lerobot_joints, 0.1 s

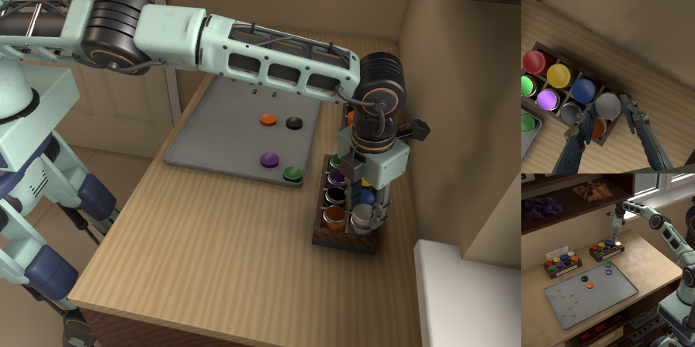R joints 19 75 38 32 -30 71 -42, 764 -85 96, 15 12 -98, 65 -76 1, 45. Torso joints 401. Base. Camera 613 -589 637, -7 72 -69, 99 12 3
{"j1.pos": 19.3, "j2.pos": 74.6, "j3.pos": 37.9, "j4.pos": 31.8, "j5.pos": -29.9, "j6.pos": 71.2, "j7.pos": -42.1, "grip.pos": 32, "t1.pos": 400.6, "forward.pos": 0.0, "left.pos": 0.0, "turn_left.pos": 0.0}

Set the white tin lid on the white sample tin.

{"j1.pos": 19.3, "j2.pos": 74.7, "j3.pos": 37.9, "j4.pos": 32.1, "j5.pos": -29.9, "j6.pos": 70.8, "j7.pos": -42.0, "grip.pos": 26, "t1.pos": 400.6, "forward.pos": 0.1, "left.pos": 0.0, "turn_left.pos": 0.0}
